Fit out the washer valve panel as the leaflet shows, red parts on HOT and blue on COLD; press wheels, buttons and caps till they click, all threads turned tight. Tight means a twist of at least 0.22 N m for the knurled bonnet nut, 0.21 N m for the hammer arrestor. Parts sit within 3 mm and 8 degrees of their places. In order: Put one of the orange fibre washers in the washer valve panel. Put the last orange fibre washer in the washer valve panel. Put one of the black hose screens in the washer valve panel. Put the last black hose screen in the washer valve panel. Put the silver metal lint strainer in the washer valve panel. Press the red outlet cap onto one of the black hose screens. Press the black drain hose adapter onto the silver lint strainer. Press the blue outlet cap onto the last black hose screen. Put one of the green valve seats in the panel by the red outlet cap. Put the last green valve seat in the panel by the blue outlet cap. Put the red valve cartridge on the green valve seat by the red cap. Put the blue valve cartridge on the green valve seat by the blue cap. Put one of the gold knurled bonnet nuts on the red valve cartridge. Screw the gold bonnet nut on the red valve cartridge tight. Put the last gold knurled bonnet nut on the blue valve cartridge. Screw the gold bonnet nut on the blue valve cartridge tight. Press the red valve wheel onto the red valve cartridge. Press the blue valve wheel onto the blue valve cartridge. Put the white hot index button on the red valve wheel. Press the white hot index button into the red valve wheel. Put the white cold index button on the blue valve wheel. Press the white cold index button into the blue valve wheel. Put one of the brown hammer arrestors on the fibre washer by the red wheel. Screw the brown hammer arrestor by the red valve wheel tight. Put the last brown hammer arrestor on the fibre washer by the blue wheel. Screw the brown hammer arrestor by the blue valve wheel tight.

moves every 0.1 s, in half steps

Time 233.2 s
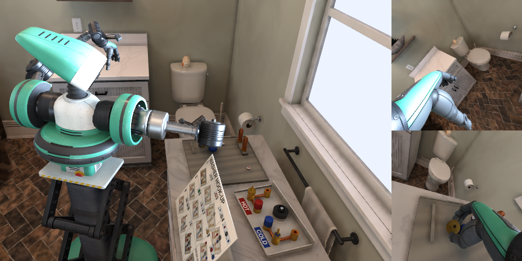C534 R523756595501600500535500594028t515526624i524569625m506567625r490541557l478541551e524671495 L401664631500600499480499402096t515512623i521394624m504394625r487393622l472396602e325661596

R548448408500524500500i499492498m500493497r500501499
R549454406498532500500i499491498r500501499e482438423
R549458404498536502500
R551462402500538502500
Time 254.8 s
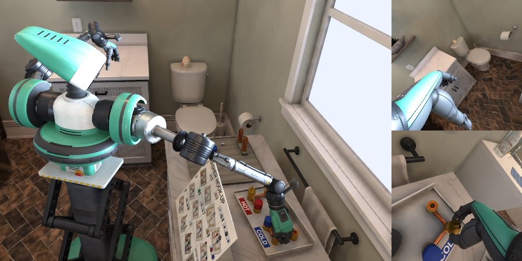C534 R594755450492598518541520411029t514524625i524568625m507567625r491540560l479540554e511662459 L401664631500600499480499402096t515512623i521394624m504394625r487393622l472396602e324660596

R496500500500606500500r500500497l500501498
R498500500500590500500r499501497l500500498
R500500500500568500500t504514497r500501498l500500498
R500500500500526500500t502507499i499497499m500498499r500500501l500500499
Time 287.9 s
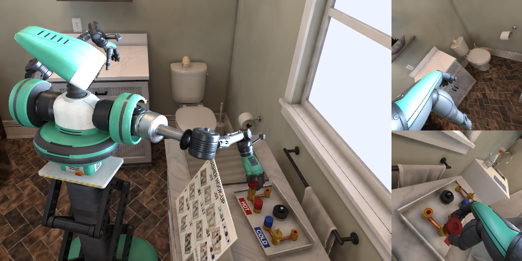C534 R577744509500600500550500414038t515521624i524574625m506574625r490543556l478541551e516663468 L401664631500600499480499402096t515512623i521394624m504394625r487393622l472396602e324660596

R498510500t505539485i497479494m499482493
R500512500t505539485i497478494m499481493
R500516498
R500520498
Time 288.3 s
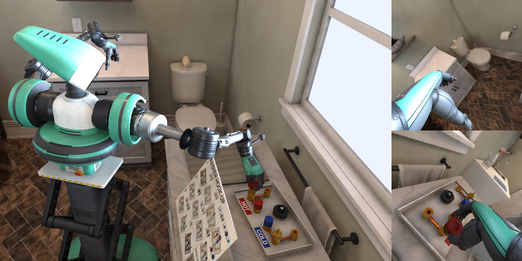C534 R577744509501600500550500414037t516522624i524574625m505573624r490543556l478542551e516663468 L400664631501600499480499402096t515512623i521394624m504394625r487393622l472396602e324660596

R500526498
R500530498
R504502500500500500500
R502502500500500502500
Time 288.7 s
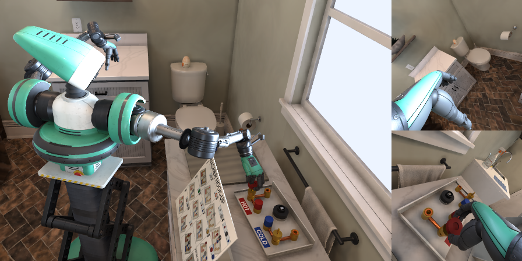C534 R577744509501600500550500414037t516522624i524573625m505573624r490543556l478542551e516663468 L400664631500600499480499402096t515512623i521394624m504394625r487393622l472396602e324660596

hold
hold
hold
R502504500
hold
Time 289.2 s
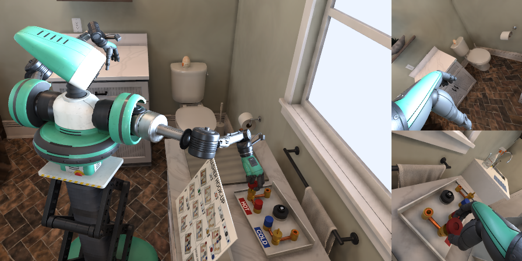C534 R577744509501600500550500414037t515522624i524573625m505573624r490543556l478542551e516663468 L401664631500600499480499402096t515512623i521394624m504394625r487393622l472396602e324660596

R500504500500500502500
Rt503534488i498482495m501484495
Rt501515497i499492499m500493499
Rt500499500i500501500m499500500
Rt500499500m500501500
Rt500499500i500502500m500502500
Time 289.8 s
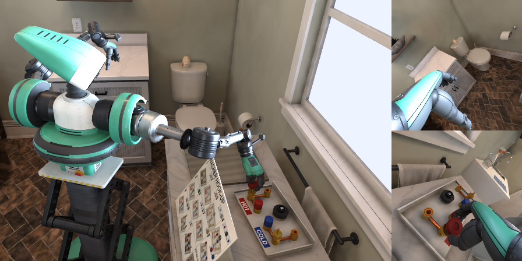C534 R577745509500600500550500414040t515519624i524575626m504575625r490543556l478542551e517663468 L401664631500600499480499402096t515512623i521394624m504394625r487393622l472396602e324660596

Rt500499500i500502500m500502500
Rt500496500i500504500m500504500
Rt500491500i499506500m501508500r500500503l500500503
Rt500494500i499504500m501506500r500497506l501498505
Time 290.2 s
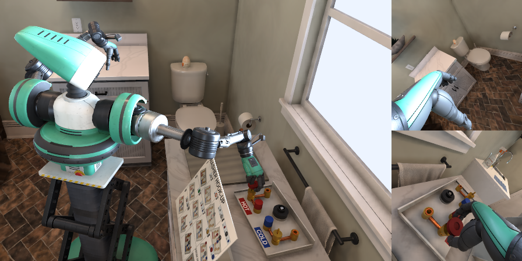C534 R577745509500600500550500414049t515516624i524579626m505579625r490543557l478542552e517663468 L401664631500600499480499402096t515512623i521394624m504394625r487393622l472396602e324660596

Rt500497500i500501500m501502500r500499504l501497504
Rm501498500r500498506l501498504
Rt500501500r500499505l500500502
Rr500498503l500500502
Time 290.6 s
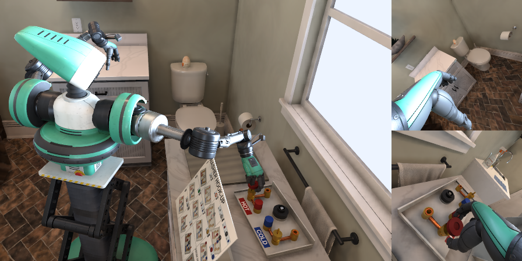C534 R577745509500600500550500414053t515513624i524580626m506581625r490540564l478539557e517663468 L401664631500600499480499402096t515512623i521394624m504394625r487393622l472396602e324660596

Rr500500502l500500502
hold
R498498500t500498500i500502500m500502500
R498480502500496500500t500497500i500503500m500503500l501500501
R494458510500492500500
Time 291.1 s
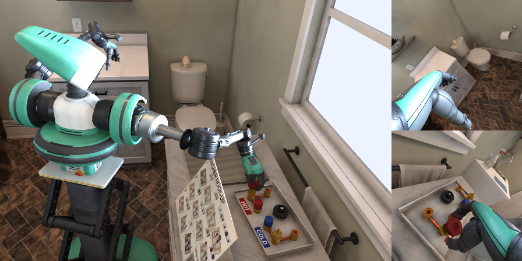C534 R577742509500600500552500415056t515511624i524582626m506582625r490540566l479539559e516662467 L401664631500600499480499402096t515512623i521394624m504394625r487393622l472396602e324660596

R480452539500478500500
R464458572500462500500
R455472594498452500500
R453486606500448500500
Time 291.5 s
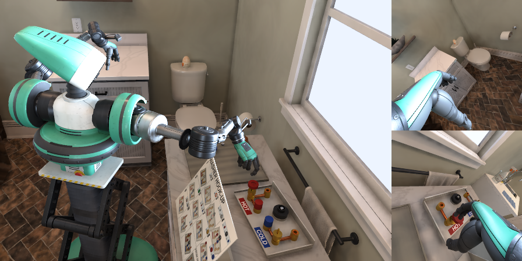C534 R569734525500600499575499433058t515510624i524583626m506583625r490540566l479539559e516661467 L401664631500600499480499402096t515512623i521394624m504394625r487393622l472396602e324660596

R453496610500444500500
R453502608500440500500
R451506606502440500500
R451508606502440500500
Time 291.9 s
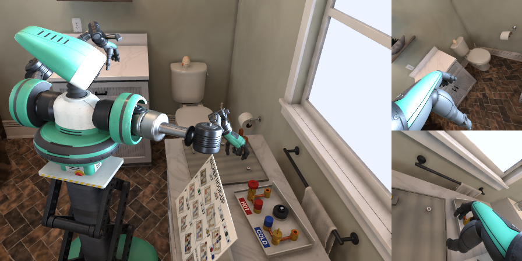C534 R558735549501600499596499473058t515510624i524583626m506583625r490540566l479539559e519662474 L401664631500600499480499402096t515512623i521394624m504394625r487393622l472396602e324660596

R453512608500438500500
R453518608500438500500
R453522606502440500500
R453528602502442500500
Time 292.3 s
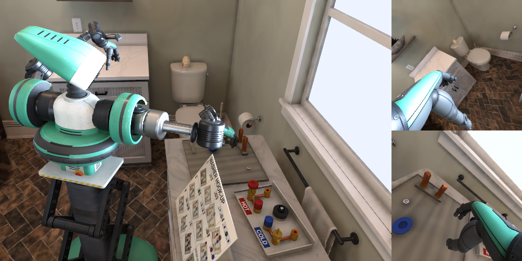C534 R548739573501600499598499519058t515510624i524583626m506583625r490540566l479539560e523664485 L401664631500600499480499402096t515512623i521394624m504394625r487393622l472396602e324660596

R453536598502444500500
R455544594502448500500
R462548580500456500500
R471548563500466500500
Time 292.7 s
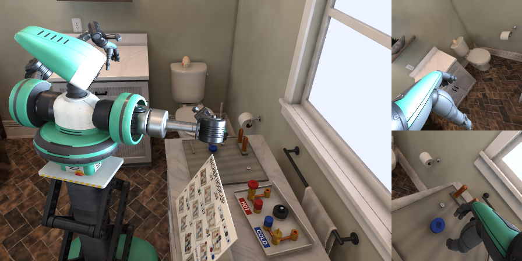C534 R538749592501600499585500553058t515510624i524583626m506583625r490540566l479539560e524669498 L401664631500600499480499402096t515512623i521394624m504394625r487393622l472396602e324660596

R480544541502480500500e500510540
R489536523502492500500
R498520510
hold
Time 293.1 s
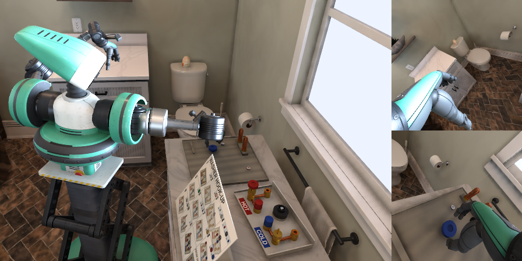C534 R536756597501600499581500558058t515510624i524583626m506583625r490540566l479539560e524671505 L401664631500600499480499402096t515512623i521394624m504394625r487393622l472396602e324660596

hold
hold
R502516500
R504532502t500503500i500497500m500498500
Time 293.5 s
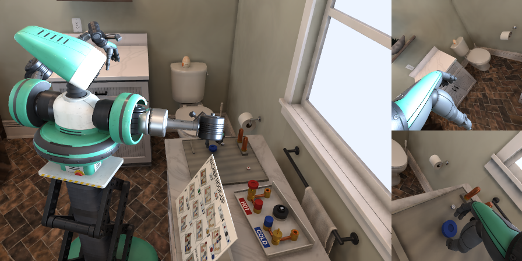C534 R537758597501600500581499558058t515510624i524583626m506583625r490540566l479539560e524671506 L401664631500600499480499402096t515512623i521394624m504394625r487393622l472396602e324660596

R502534502t500504500i499499500m500499500
R500526500t500510500i499496500m500496500r500500498l500500499
R500514498t500501500i500499500m500499500r501500500l500499500
Rt500507500i500495500m500496500r500500499l500500499
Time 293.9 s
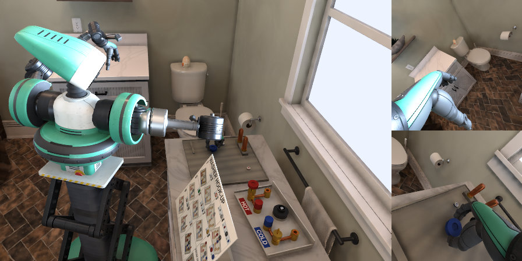C534 R537763597501600500581499558049t515516624i524580626m506580625r490540565l479539559e524673508 L401664631500600499480499402096t515512623i521394624m504394625r487393622l472396602e324660596

Rt500497500i501500500m500499500r500500501l500500501
Rt500501500i500497500m500498500
Rt500504500i500494500m500495500
Rt500504500i500494500
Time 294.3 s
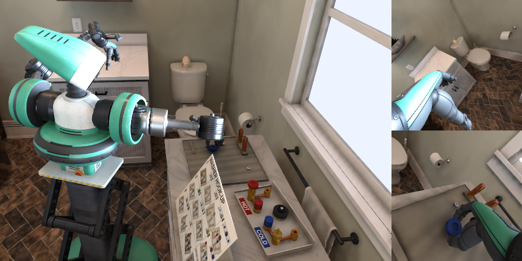C534 R537763597501600500581499558043t515518625i524575626m506576625r490540566l478539560e524673508 L401664631500600499480499402096t515512623i521394624m504394625r487393622l472396602e324660596

Rt500504500i500494500m500496500
Rt500499500i500499500m500496501
Rm500495501
Rm500495500
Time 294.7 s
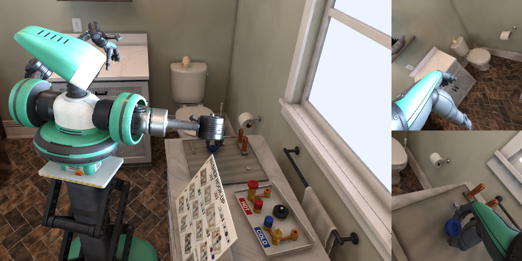C534 R537763597501600500581499558042t515517625i524574626m506572626r490540566l478539560e524673508 L401664631500600499480499402096t515512623i521394624m504394625r487393622l472396602e324660596

Rt500507499i499495499m500499499
Rt501515498i499492499m500497498r500500497l501500498
Rt501522496i499490498m500494497
Ri499490498m500492497r500500497l501500497
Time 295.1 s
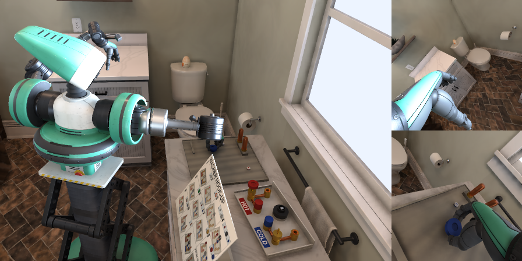C534 R537763597501600500581499558038t515519625i524573626m506572625r490540564l479539558e524673508 L401664631500600499480499402096t515512623i521394624m504394625r487393622l472396602e324660596

Rt502520495i499488497m500491497r500500497l501500497
Rr500500497
Rr500500497l500500498
Rr500500497l500500498
R500496496
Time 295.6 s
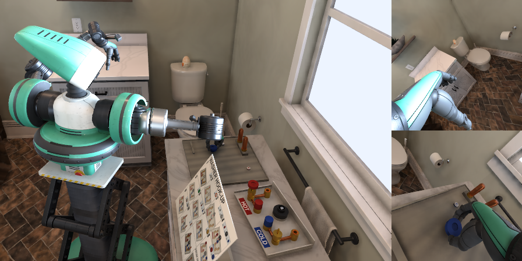C534 R537763597501600500581499558038t514519624i524573625m506572625r490540560l479539555e524673508 L401664631500600499480499402096t515512623i521394624m504394625r487393622l472396602e324660596

R507484482r500501497l500501498
R516468461500506500500
R527452435500518500500
R536444416500532500500t503520496r499501499l500501498
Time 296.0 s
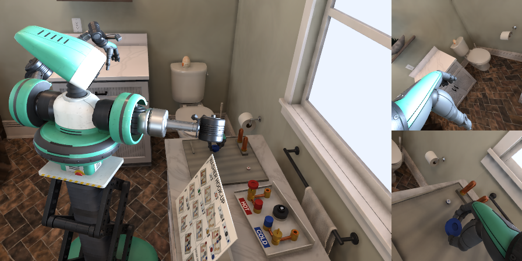C534 R540756589501600500585499553038t514519624i524572625m506572625r490541557l479540553e524670499 L401664631500600499480499402096t515512623i521394624m504394625r487393622l472396602e324660596

R541446402500540502500
R541450398500544502500
R543452396500546500500r500501499l500501499e484478423
R543456394500548500500e478484425
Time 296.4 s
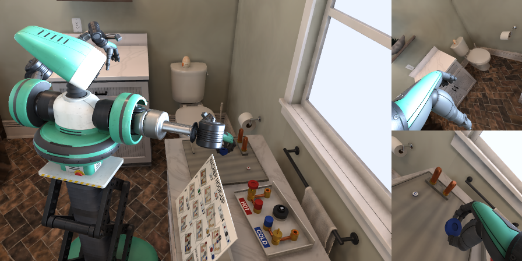C534 R549745567501600500597499524038t515519624i524572625m506572625r490542557l478541551e522664482 L401664631500600499480499402096t515512623i521394624m504394625r487393622l472396602e324660596

R541460392500552500500e475486431
R541462390498552500500
R541468388498554502500
R541472388498554502500
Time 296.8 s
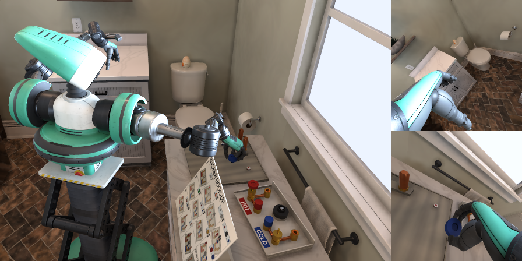C534 R558737543501600500599499485038t515519624i524572625m506572625r490542556l478542551e516660467 L401664631500600499480499402096t515512623i521394624m504394625r487393622l472396602e324660596

R541476388498554500500
R539478388500554500500e470496455
R540480386500556500500
R542484386498556500500
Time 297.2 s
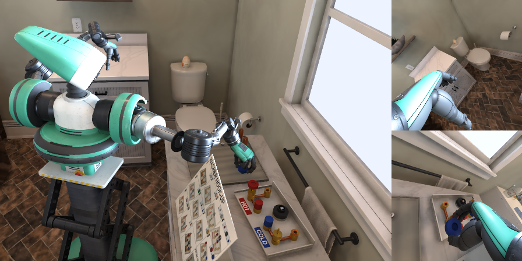C534 R567732518500600500584500446038t515519624i524572625m506572625r490542556l478542551e510659458 L401664631500600499480499402096t515512623i521394624m504394625r487393622l472396602e324660596

R542486386498554500500
R542488386500552500500
R540490386500550500500e485506481
R540492386498550500500
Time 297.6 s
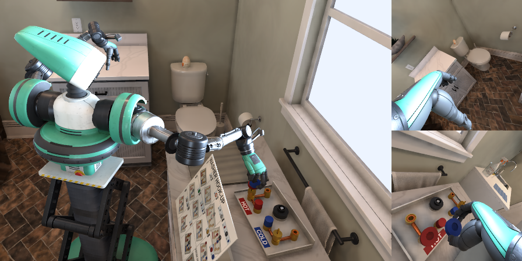C534 R576730493500600500557500418038t515519624i524572625m506572625r490542556l478542551e505658453 L401664631500600499480499402096t515512623i521394624m504394625r487393622l472396602e324660596

R542496386498548500500
R544502386498546500500
R543506390498544500500
R543512396498542498500
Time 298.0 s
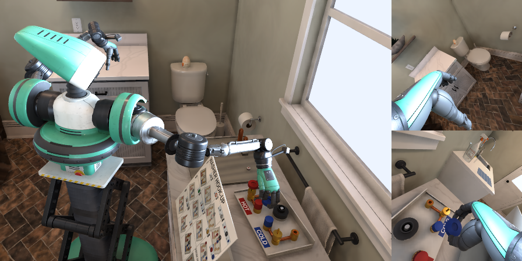C534 R585730468499600500524500403038t515519624i524572625m506572625r490542556l478542551e506659453 L401664631500600499480499402096t515512623i521394624m504394625r487393622l472396602e324660596

R540522410500534498500
R535530430500524500500
R526532455498512500500
R515528479
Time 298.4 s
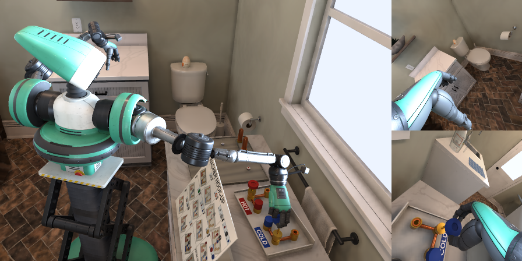C534 R592736451499600500505500400038t515519624i524572625m506572625r490542556l478542551e511663459 L401664631500600499480499402096t515512623i521394624m504394625r487393622l472396602e324660596

R506516494
hold
R500500500
hold
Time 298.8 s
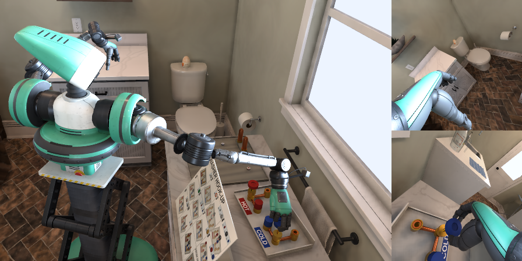C534 R593738451500600500505500400038t515519624i524572625m506572625r490542556l478542551e512664460 L401664631500600499480499402096t515512623i521394624m504394625r487393622l472396602e324660596

hold
R502504502
R504508500
R502510500
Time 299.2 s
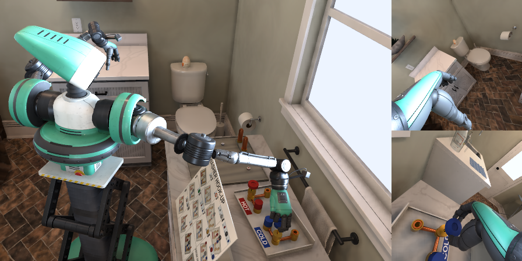C534 R594739451500600500505500400038t515519624i524572625m506572625r490542556l478542551e512664461 L401664631500600499480499402096t515512623i521394624m504394625r487393622l472396602e324660596

R500510500
R500510500
R500510500
R500510500
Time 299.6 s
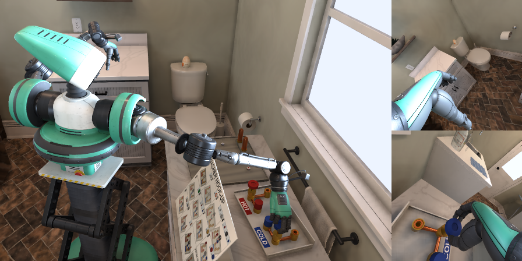C534 R594742451500600500505500400038t515519624i524572625m506572625r490542556l478542551e513665462 L401664631500600499480499402096t515512623i521394624m504394625r487393622l472396602e324660596

R500510500
R500506500
hold
hold
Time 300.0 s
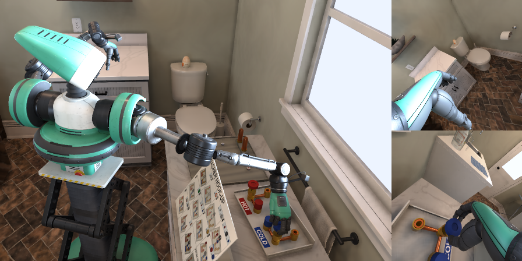C534 R594743451500600500505500400038t515519624i524572625m506572625r490542556l478542551e513666463 L401664631500600499480499402096t515512623i521394624m504394625r487393622l472396602e324660596

Rt504524494i498487497m499491497r500501500
R500504500t505535489i497481495m499485495l501500501
R500508500t505540486i497478494m499483494e498508500
R500510500t505540485m500483494
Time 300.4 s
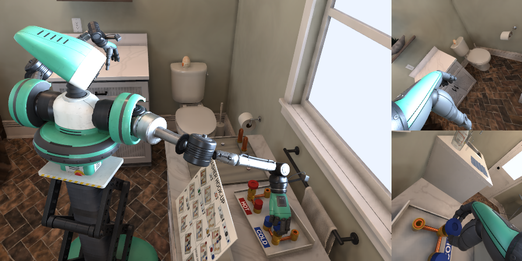C534 R594744451500600499505499400037t516520624i523572625m505571625r490543556l478542551e513666463 L400664631500600499480499402096t515512623i521394624m504394625r487393622l472396602e324660596

R500516500
R500520500
R502524500
R502526498t503539486m499482494
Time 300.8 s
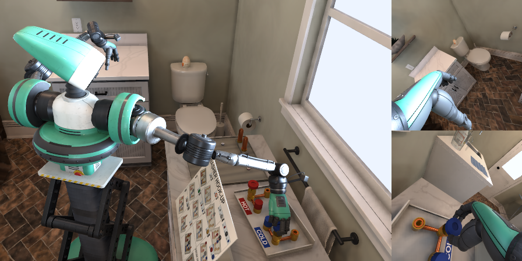C534 R594744451501600499505499400037t516520624i524572625m506571624r490543556l478542551e514667463 L400664632501600499480499402096t515512623i521394624m504394625r487393622l472396602e324660596

R502530498
R504504498
hold
hold
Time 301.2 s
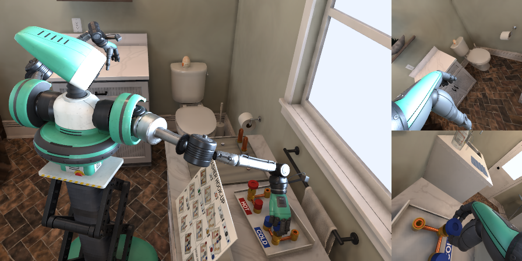C534 R594744451500600499505499400037t514520624i523572625m505570625r490543556l478542551e513667463 L401664631500600499480499402096t515512623i521394624m504394625r487393622l472396602e324660596

hold
hold
hold
R500506500
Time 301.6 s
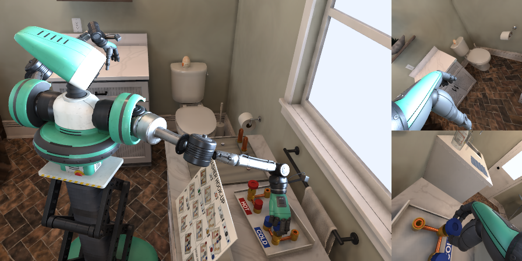C534 R594744451500600499505499400036t515520624i523572625m505570625r490543556l478542551e513667463 L400664631500600499480499402096t515512623i521394624m504394625r487393622l472396602e324660596

Rt503531491i499484496m501487495
Rt501511498i500494499m500496499
Rt500499500i500501500m500501500
hold
Rt499499500i499502500m500502500
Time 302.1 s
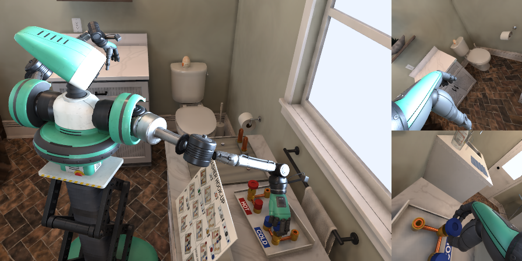C534 R594745450500600499505499400041t515517624i524574626m505571625r490543556l478542551e513667463 L401664631500600499480499402096t515512623i521394624m504394625r487393622l472396602e324660596

Rt500499500i499502500m500502500
Rt500495500i500506500m500506500r500499501l500499501
Rt500493500i500507500m500508500r500498504l500500503
Rt500496500i500504500m501506500r500499503l500498505
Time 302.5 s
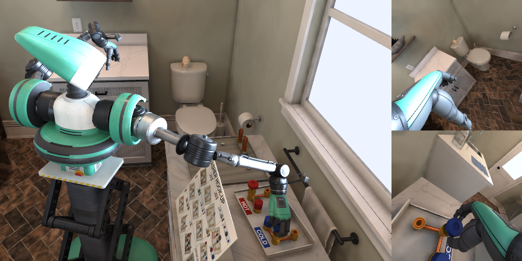C534 R594745451500600500505500400050t515513624i523579626m505577625r490542558l478541552e513667463 L401664631500600499480499402096t515512623i521394624m504394625r487393622l472396602e324660596

Rt500499500r500497504l500499503
Rt500502500r500499505l501497504
hold
Rr500501503l501499503
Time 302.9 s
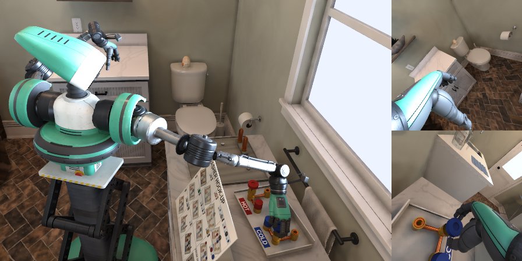C534 R594745451500600500505500400052t515513624i523580626m506580625r490540564l479539557e513667463 L401664631500600499480499402096t515512623i521394624m504394625r487393622l472396602e324660596

Rr500500502
Rr500500502
R500494500t500503500i500497500m500498500l500500501
R500474504500498500500t500509500i500492500m500492500
R499454516500492500500t500505500i501495500m500495500
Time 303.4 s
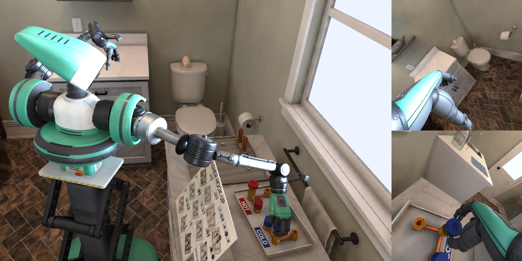C534 R594743451500600500506500400047t515516624i523577626m506577625r490540566l479539559e513666462 L401664631500600499480499402096t515512623i521394624m504394625r487393622l472396602e324660596

R496450550500480500500t501510499i500495499m500496499r500500499l500501499
R492458588500470500500t501515497i499492498m500494498r500500497l500501498
R489474610500462500500t501515497m500493499l501500497
R486490617500458500500t499499501i500497501m500497501r500500501l500500501
